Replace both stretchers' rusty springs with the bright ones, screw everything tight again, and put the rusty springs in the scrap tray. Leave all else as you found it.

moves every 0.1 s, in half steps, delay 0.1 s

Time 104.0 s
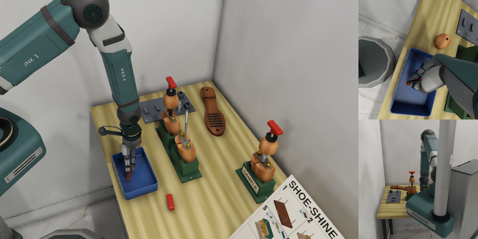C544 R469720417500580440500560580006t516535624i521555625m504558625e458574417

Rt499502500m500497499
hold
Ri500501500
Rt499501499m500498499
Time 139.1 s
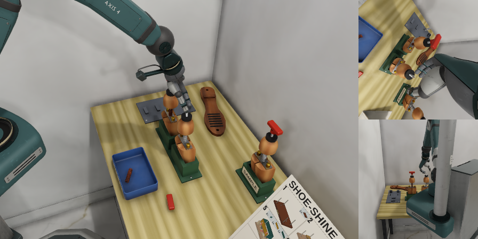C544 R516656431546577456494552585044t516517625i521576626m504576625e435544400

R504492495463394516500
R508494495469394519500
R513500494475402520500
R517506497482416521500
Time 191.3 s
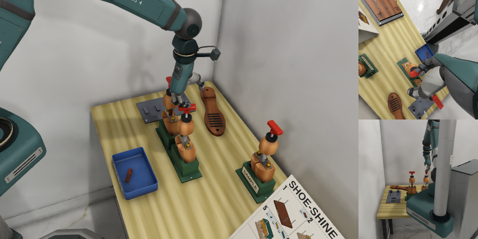C544 R522648435546580537437559450052t515517624i522584626m503585627e441549401

R490494504502398499500i499493499m501493499
R492498505502388499500i499491499m501491499
R490500504500384500500i499493500
R491500501500384500500i499496500
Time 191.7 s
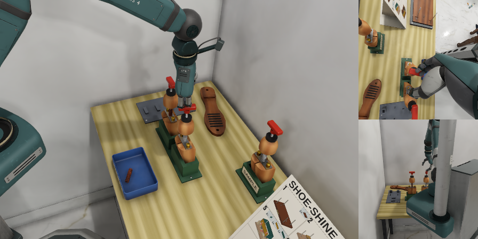C544 R519647437511580559486560421048t515517624i522580625m504580626e441548399

R491500501500384500500
R490502499500384500500
R491502496500384500500
R493502493500384500500
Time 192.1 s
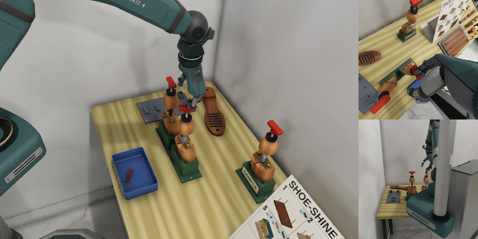C544 R515647436462580547550560438044t515517624i521576625m504577626e443549399

R495500492500384500500
R495502492500384500500
R496502490500384500500
R499502491500384500500
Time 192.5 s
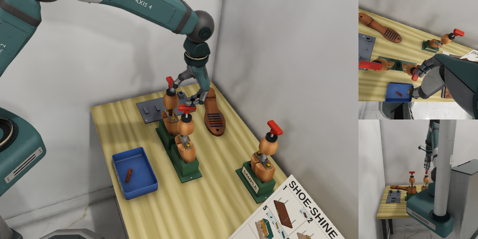C544 R513647433440580502580560498044t515517624i521576625m504577626e446552400

R502500492500384500500
R502500492500384500500
R505500492500384500500
R507502493500384500500
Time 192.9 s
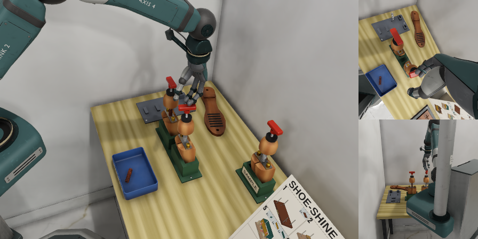C544 R514648429459580455554560559044t515517624i521576625m504577626e447553402

R508502495500386500500
R510502496500384500500
R509500499500384500500
R508500502500384500500
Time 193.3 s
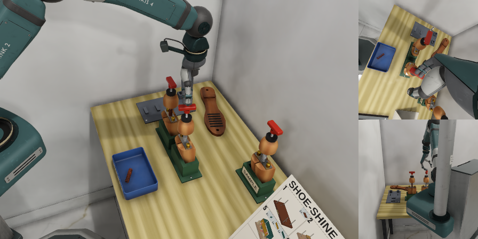C544 R518648427507580440491560579044t515517624i521576625m504577626e446553403

R508500502500384500500
R509500504500384500500
R508500505500386500500
R504502507500392500500
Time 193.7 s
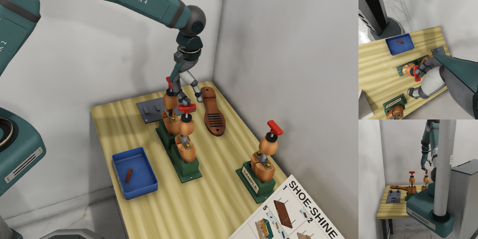C544 R521648429550580467434560544044t515517624i521576625m504577626e443551403

R503502508500400500500
R501500506500422500500
R503500505500446500500
R501502502500472500500
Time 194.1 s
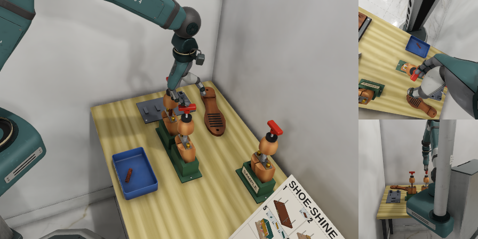C544 R522648432560580508421560490044t515517624i521576625m504577626e441549402

hold
R500500500
hold
hold
R500508500
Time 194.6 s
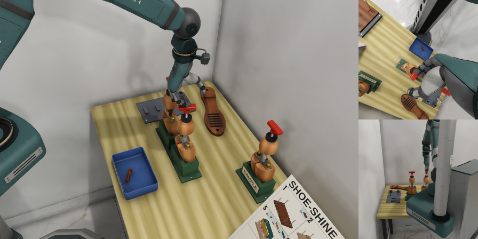C544 R522648433559580515423560480044t515517624i521576625m504577626e441549402

R500518500500502500500
R500520500498508501500
R501518497498520501500
R502516496500544500500i500503500
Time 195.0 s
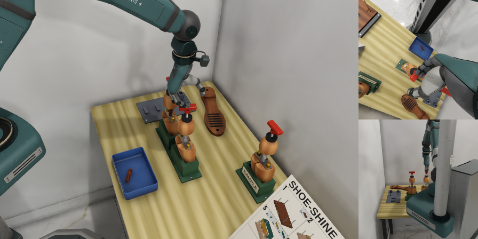C544 R522650433559580513422560482041t515517624i521573625m504573625e442550402

R502514496500570500500i500505501m500506501
R501514494499594498500i501506501
R500514493501610497500i501507501m500508502
R497514492501616497500m500509502
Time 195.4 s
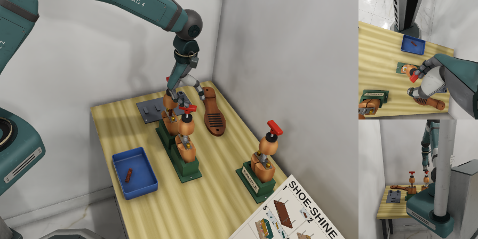C544 R522650430558580485422560519040t515517624i521572625m504571624e444551403

R497514492499618498500i501508501m500510502
R496514493500618500500i501508501m499510502
R492516495500618500500i501509501m499510502
R492516498500618500500m499511502
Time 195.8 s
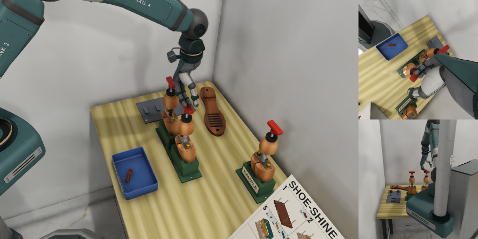C544 R519650428527580446464560571041t515517624i521573625m505573625e446553404

R492516498500618500500i501509501m499511502
R491516501499618503500i501510501m499511502
R492516503499618503500m499512502
R493516504499618503500i501510501
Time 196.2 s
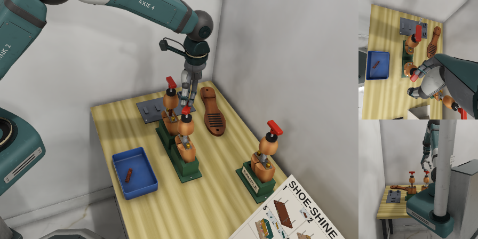C544 R516650428477580445532560574042t515517624i521574625m504574625e448554403

R494516506499618503500i501511501
R495518508499618503500m499512501
R496518509500618504500
R498516508499618506500i502512501m499513502
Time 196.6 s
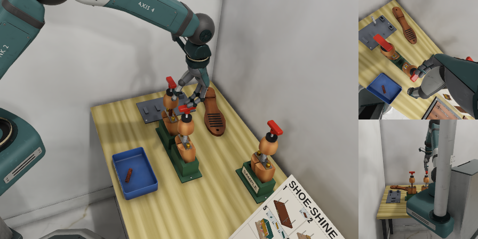C544 R514650431444581482577559525042t515517624i521574625m504574625e447553401

R501518509499618506500
R503518508500618504500m498512502
R504518507500618504500i502512500
R506518506499618506500
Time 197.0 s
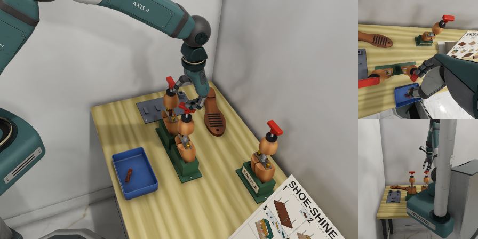C544 R514650435450581532569559459043t515517624i521575625m504575625e445551399

R506518506499618506500m498512502
R508518505499618503500i502512501
R508518502499618503500m499512502
R507520500499618503500
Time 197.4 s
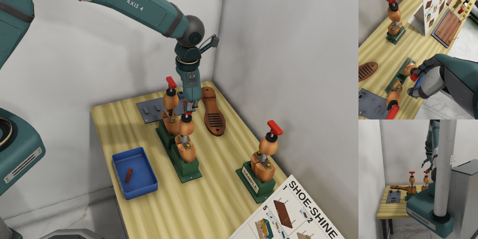C544 R518650436491580560513560421044t515517624i521576625m504576625e442549399

R506520499499616503500
R506520499500606500500
R506518499500590500500
R507510500500562500500
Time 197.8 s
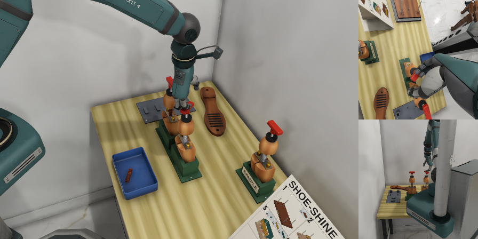C544 R521650435538580547450560438044t515517624i521576625m504576625e441549401

R507500503500530500500m498511502
R505494504500496500500
R500492504500466500500m499506501
R495492503500434500500i500503500m500502501
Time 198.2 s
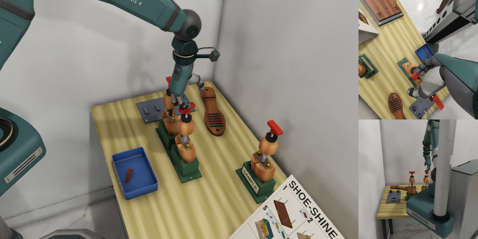C544 R523649435548580536436560452051t515517624i522583626m503583627e441549401

R490494504502408499500i499499500m500498500
R490496504502392499500i499493500m501492499
R490500504502386499500i499491499m501491498
R492502503500384500500
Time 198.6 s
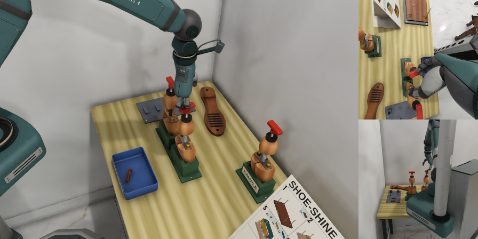C544 R520647436518580557476560424051t515517624i522584626m503583627e441548400

R492502503500384500500
R490502499500384500500i500498500
R489502497500384500500
R491500494500384500500
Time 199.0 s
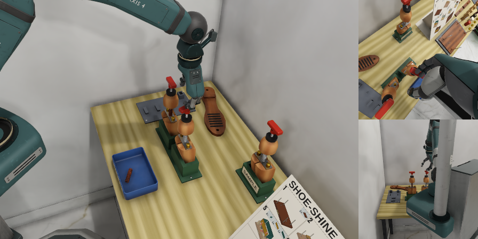C544 R516648436468580551542560432045t515517624i521577625m504577625e443549399

R493502493500382500500
R495502492500382500500
R495502492500384500500
R496502490500384500500
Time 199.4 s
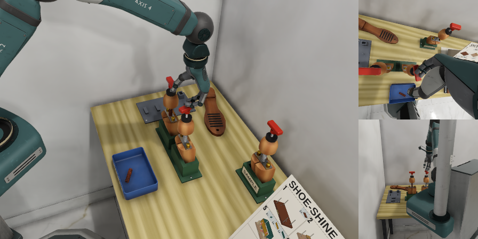C544 R513648433440580509579560488044t515517624i521576625m504577625e446552400

R501502490500384500500
R504502491500390500500
R503502493500400500500
R501500494500422500500
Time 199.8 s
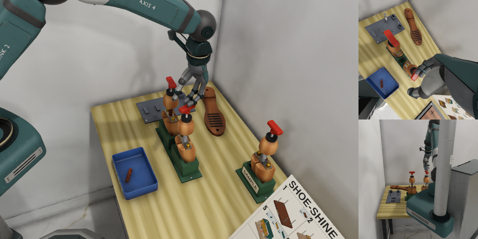C544 R514648429454580461561560551044t515517624i521576625m504577625e447554402

R502500496500446500500
R503500498500472500500
hold
hold
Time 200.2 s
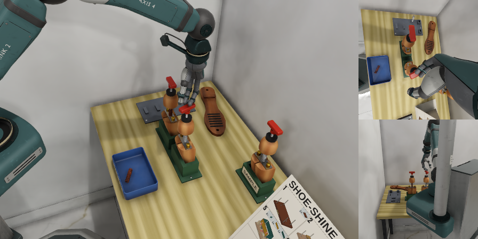C544 R515648428474580446534560572044t515517624i521576625m504577625e447554403

hold
R499508498500496500500
R499514498500494500500
R499518498500498500500
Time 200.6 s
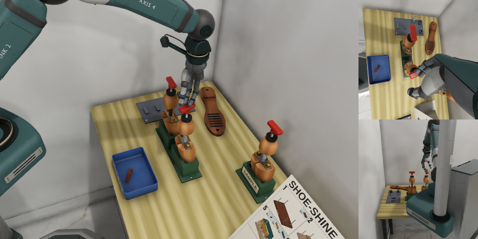C544 R515650428475580445533560573044t515517624i521576625m504577625e447554403

R497518499500508500500
R496518500498532501500
R496516500499558503500i500503501m500504501
R494516501499586503500i500505501m500506502
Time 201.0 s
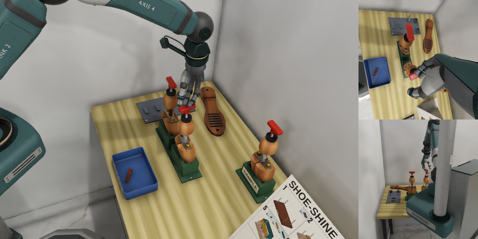C544 R515651429469581450544559568040t515517624i521572625m504572624e448554403

R493514504499606506500i500506501m500507502
R494514506499616506500i500507501m500508502
R495514508499620506500i500508501m500508502
R497514507499620506500i500509501m500509502
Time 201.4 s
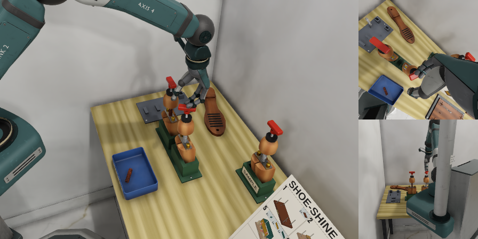C544 R514651432443581487579559519040t515517624i521572625m504572624e447553401

R498516508499620506500i500509501m500509502
R500516507500620504500i500509500m500509502
R501516506500620504500i500510500m500510502
R504516507499620506500
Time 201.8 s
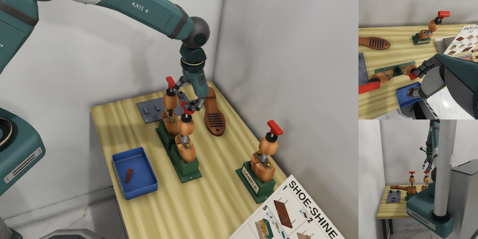C544 R515651435454581537565559452041t515517624i521574625m504574625e445551399

R506516506499620506500i500510501m500510502
R507518503500620504500m500510502
R507518503499618503500i500510501m500511502
R507518500499618503500
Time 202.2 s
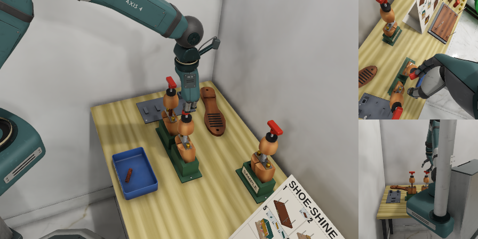C544 R518650436498580560504560420042t515517624i521575625m504574625e442549399

R506518499499618503500
R505518497498608501500i500511501m500511502
R505516497500592500500
R507508500500562500500
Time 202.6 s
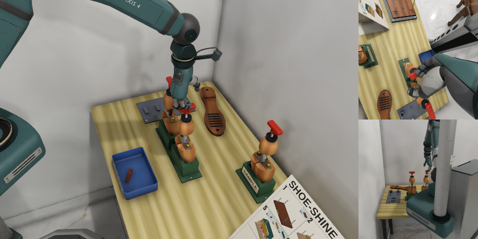C544 R521650435541580544445560442043t515517624i521575625m505575625e441549401

R507498503500528500500i500511501m499511502
R503494505500492500500i500510501
R498490504500462500500
R492492503500430500500i500504500m499503500
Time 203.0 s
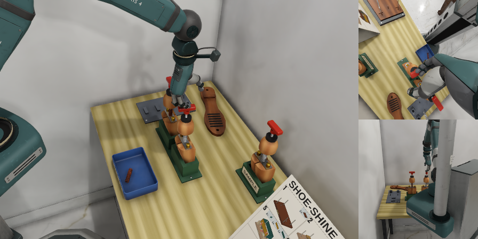C544 R522649435546580538438560449050t515517624i521582626m504583627e441549401

R490494504502406499500i500500499m500497499
R492496505502390499500i500493499m500492498
R493498504500384500500i500492499m501492499
R492500503500382500500
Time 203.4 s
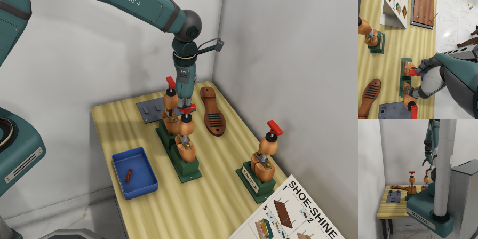C544 R519648437510580559487560421049t515517624i521581625m504580626e441548400

R489500502500382500500i500497500
R489502497500382500500
R490502495500382500500i500499500
R492502495500382500500
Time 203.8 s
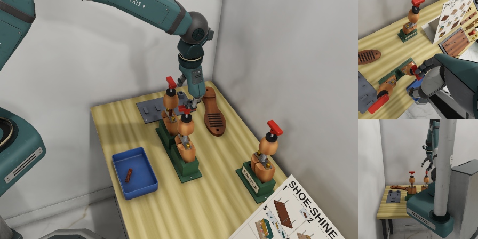C544 R515648436460580545552560439045t515517624i521577625m504577626e443549399

R493500493500382500500
R495500492502382499500
R496502490500382500500
R499502491500382500500
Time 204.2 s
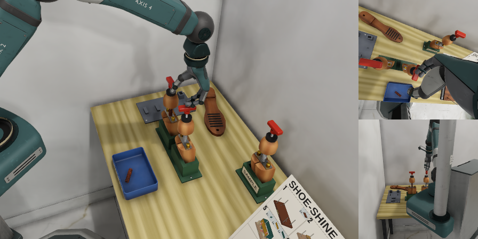C544 R513648432440580499580560501044t515517624i521576625m504577626e446552400

R499502491500382500500
R501500490500382500500
R504500491500384500500
R507500493500382500500
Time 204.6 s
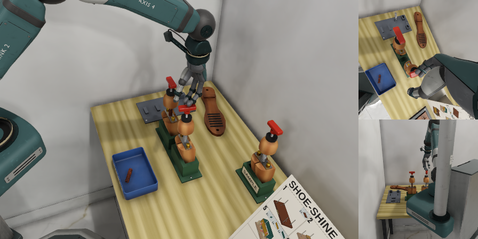C544 R514648429462580453550560562044t515517624i521576625m504577626e447553402

R508502495500382500500
R510502496500382500500
R511500498500382500500
R510500501500382500500
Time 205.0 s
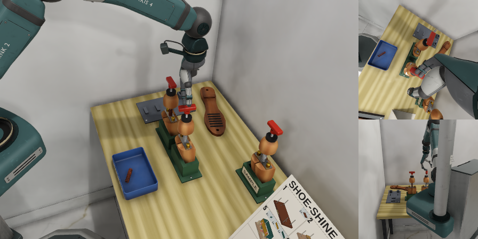C544 R518648427512580441485560578044t515517624i521576625m504577626e446553403

R508502502500384500500
R508502505500384500500
R509500506500384500500
R506500506498388501500
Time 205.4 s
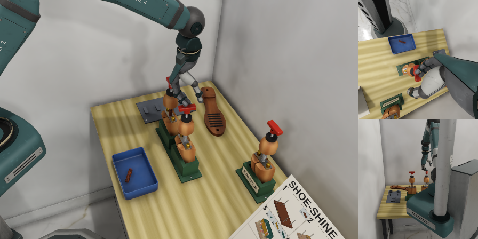C544 R521649429553580471430560539044t515517624i521576625m504577626e443551403

R504500507500398500500
R501500506500420500500
R501500506500446500500
R499502503500472500500
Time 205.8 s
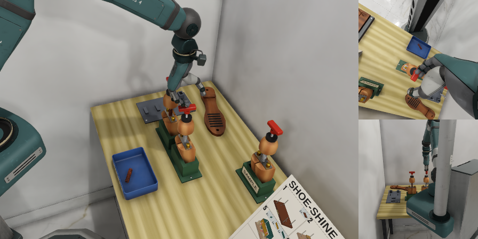C544 R522649432559580510421560487044t515517624i521576625m504577626e441549402

hold
R500500500
hold
hold
R500508500
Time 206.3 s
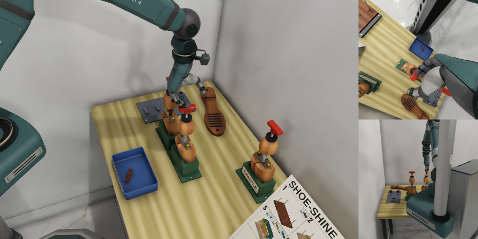C544 R522649432559580515423560481044t515517624i521576625m504577626e441549402

R502516499
R502520499500506500500
R502518499500516500500
R502516499500540500500
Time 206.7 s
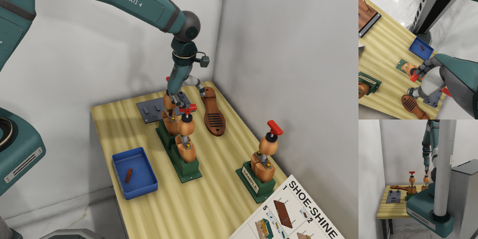C544 R522651432559580514422560482041t515517624i521574625m504573625e442550402

R502516496500566500500i500504501m500505501
R501514494500588500500i500505501m499507501
R500514493499604498500i501506501m499508502
R499514491501612497500i501507501m499509502
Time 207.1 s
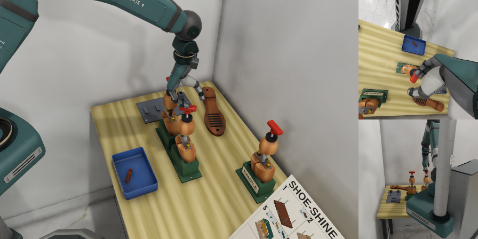C544 R522651431558580487421560517039t515517624i521572625m504571624e444551403

R497514492501614497500i501508501m500510502
R496516493500614500500m500510502
R494516494500614500500i501508501m499510502
R495516496500616500500i501508501m499511502
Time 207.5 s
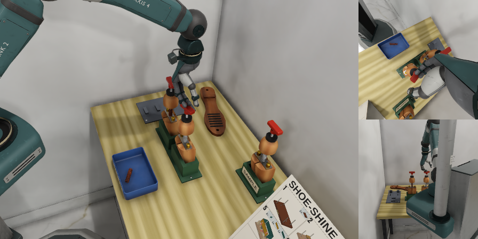C544 R519651428531580448459560569041t515517624i521574625m504573624e446553404

R493516497500616500500i501509501
R493518500499614503500m499511502
R491518501499614503500i502509501m499511502
R492518503499614503500
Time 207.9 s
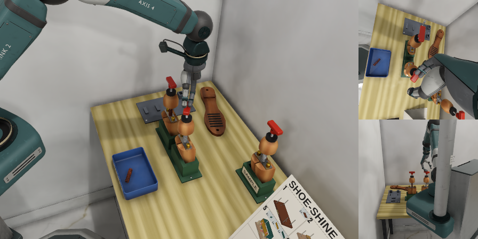C544 R516651428482580443525560576042t515517624i521574625m504574625e448555403

R493518504499614503500i502510501m499512502
R494518506499614503500
R495518508500614504500
R497518507499614506500i502511501m498513502
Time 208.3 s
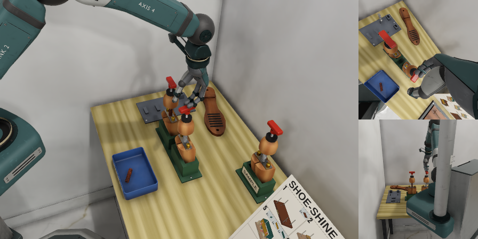C544 R514651431447581476574558534042t515517624i521574625m505574625e448554401

R498518508499612506500
R500518507499604506500i502511501
R500516507499590506500i502511501m498513502
R497510507499562506500i502512501
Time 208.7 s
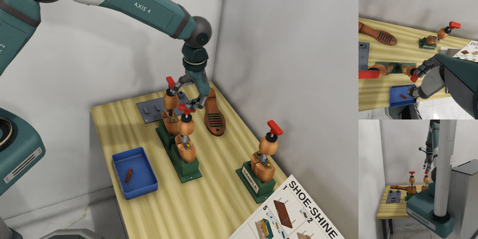C544 R514651434445581523575559471043t515517624i521575625m504575625e446552400

R494502506498534504500m498513502
R495492503499516503500
R500486500i501508500m499508501
R502490499i500504500m499504500
